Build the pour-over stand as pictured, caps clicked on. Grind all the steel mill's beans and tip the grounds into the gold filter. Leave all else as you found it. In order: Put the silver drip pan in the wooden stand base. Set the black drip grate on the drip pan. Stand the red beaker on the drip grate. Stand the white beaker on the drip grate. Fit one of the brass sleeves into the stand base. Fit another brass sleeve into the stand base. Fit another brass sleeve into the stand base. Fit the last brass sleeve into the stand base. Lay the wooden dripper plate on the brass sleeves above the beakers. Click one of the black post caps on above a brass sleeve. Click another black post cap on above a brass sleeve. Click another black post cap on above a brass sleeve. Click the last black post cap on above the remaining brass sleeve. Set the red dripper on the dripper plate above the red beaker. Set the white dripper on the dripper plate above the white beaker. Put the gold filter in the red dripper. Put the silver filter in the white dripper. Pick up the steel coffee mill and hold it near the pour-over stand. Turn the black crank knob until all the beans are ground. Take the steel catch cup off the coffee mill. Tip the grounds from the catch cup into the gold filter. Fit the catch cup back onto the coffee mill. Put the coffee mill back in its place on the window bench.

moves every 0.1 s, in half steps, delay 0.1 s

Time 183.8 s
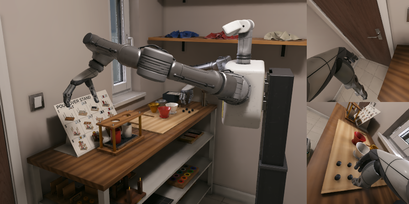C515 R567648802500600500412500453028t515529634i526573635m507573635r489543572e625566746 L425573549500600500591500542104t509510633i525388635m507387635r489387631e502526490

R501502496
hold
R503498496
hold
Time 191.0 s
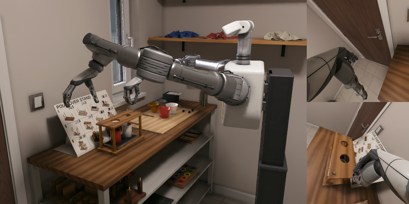C515 R467610675501600500411501454010t516535634i526561635m506562635r489547560e568560732 L424574549500600500591500542104t509510633i525388635m507387635r489387631e502527490

R433484409t498513496e411498431
R432484411t498513496i499493497e414494426
R432488411t498513496
R431484411t498513496
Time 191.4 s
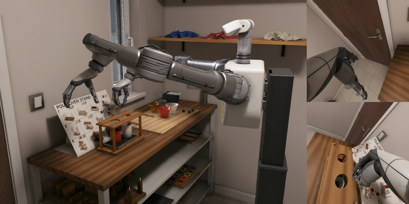C515 R452607655501600500411501454009t516535634i526561635m507562635r489547560e550559719 L424574549500600500591500542104t509510633i525388635m507387635r489387631e502526490

R432488411t498513496
R432488411t498513496
R436492416t498513496
R441494422t498513496
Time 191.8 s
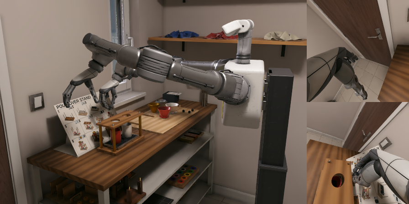C515 R435605634501600500411501454009t516535634i526561635m507562635r489547560e532559694 L424574549500600500591500542104t509510633i525388635m507387635r489387631e502526490

R452502439t498513496e459496411
R467508458t498513496e471498432
R483512479t497513496i498494498e485508459
R495516493t497513496
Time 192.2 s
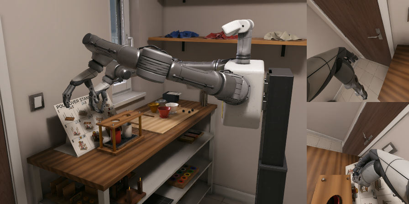C515 R427606623501600500411501453009t516535634i526561635m507562635r489547560e526558680 L424574549500600500591500542104t509510633i525388635m507387635r489387631e502526490

R502512502t497509497i499496499m500496498
R504506503t497509497
R504504503t497509497
R504504501t497509497
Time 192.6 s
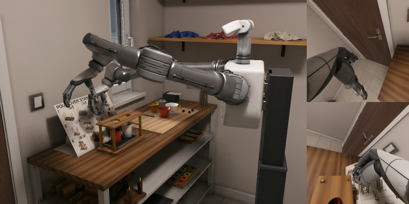C515 R427608623500600500411500454010t516535634i526561636m507562635r489547560e526560680 L424574549500600500591500542104t509510633i525388635m507387635r489387631e502526490

Rt497509497
Rt496509497
R504498503t496509497
Rt496509497
Rt496509498
Rt496509498
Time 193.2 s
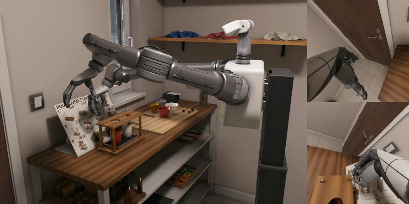C515 R427609623500600500411500454010t516535634i526561636m507562635r489547560e526560680 L424574549500600500591499542104t509510633i525388635m507387635r489387631e502526490

Rt496509497
Rt496509497
R506498503t496509497
R507498505t496509497
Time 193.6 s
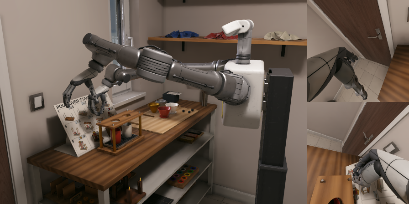C515 R427609623500600500411500454010t516535634i526561636m507562635r489547560e526560680 L424574549500600500591499542104t509510633i525388635m507387635r489387631e502526490

R507498505t496509497
Rt496509497
Rt496509498
Rt496509498
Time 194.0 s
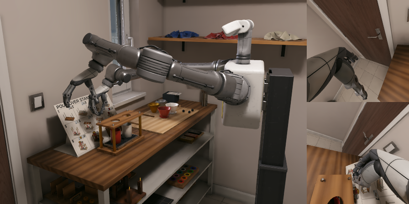C515 R427609624500600500411500454010t516535634i526561636m507562635r489547560e526560681 L424574549500600500591499542104t509510633i525388635m507387635r489387631e502526490

R506502501t496509498
R508518499t496509497
R511530498t496509497
R509534497t496509497
